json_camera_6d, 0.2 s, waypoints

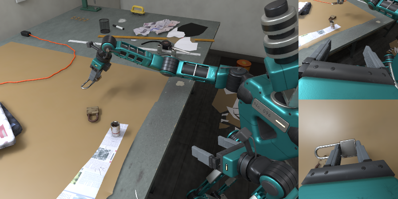R -270 -119 1131, -45 58 68, 38 -56 73, 44. L 178 139 674, -50 -17 85, 86 -20 47, 94. Camera 720, 1 -79 -61
{"right": {"position": [-0.270, -0.119, 1.131], "rotation": [-0.808, -0.588, -0.036, 0.378, -0.565, 0.734], "gripper": 0.044}, "left": {"position": [0.178, 0.139, 0.674], "rotation": [-0.091, -0.965, -0.246, 0.861, -0.200, 0.468], "gripper": 0.094}}

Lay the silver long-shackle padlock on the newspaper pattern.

{"right": {"position": [-0.258, -0.108, 1.081], "rotation": [-0.810, -0.586, -0.036, 0.372, -0.560, 0.741], "gripper": 0.031}, "left": {"position": [0.178, 0.139, 0.674], "rotation": [-0.091, -0.965, -0.246, 0.861, -0.200, 0.468], "gripper": 0.094}}
